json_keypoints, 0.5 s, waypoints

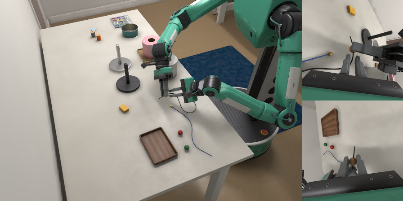R 635 256 845, 7 69 -72, 30 -70 -64, 20. L 599 255 841, 70 -49 -51, 3 -70 71, 14. Camera 835 1085 1676, -11 -69 -72, -98 19 -3
{"right": {"points": [627.0, 173.2, 931.6, 629.0, 270.0, 858.0, 641.3, 241.5, 832.0]}, "left": {"points": [514.5, 314.1, 902.5, 599.3, 243.4, 852.6, 598.4, 267.0, 828.8]}}

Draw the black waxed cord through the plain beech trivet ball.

{"right": {"points": [626.9, 173.4, 931.6, 632.0, 263.0, 851.4, 638.0, 248.9, 838.5]}, "left": {"points": [509.4, 341.6, 920.8, 594.2, 270.6, 871.3, 593.2, 294.1, 847.3]}}
